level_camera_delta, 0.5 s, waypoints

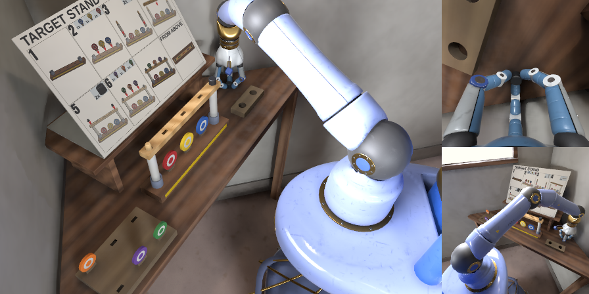R 19 804 985, 1 100 0, -85 1 53, 18, tips 0 -16 147, 16 9 147, -14 8 147. Base. Camera 1620, -1 75 66, 100 1 0

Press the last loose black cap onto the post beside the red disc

R502489495500500500505t500529481i465480471m535480469 B500500500
